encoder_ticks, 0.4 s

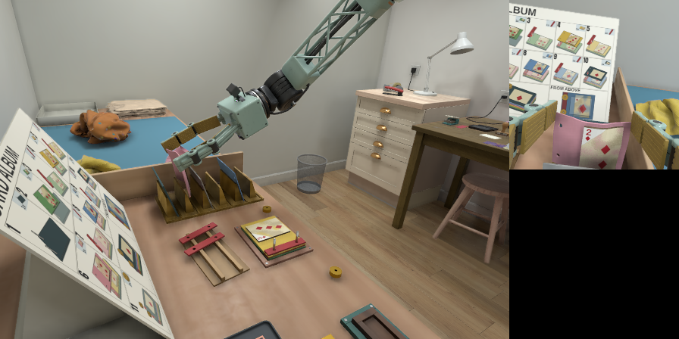R joints 64 66 72 91 54 48, 762 -867 954, 91 -1 -42, -1 -100 0, 120. Torso joints 158. Base. Camera 927 -168 1218, -45 -80 -40, -88 48 3
2774,2797,2863,3088,2664,2594,120,158,0,0,2048

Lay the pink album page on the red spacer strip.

2767,2740,2864,3036,2654,2672,123,158,0,0,2048
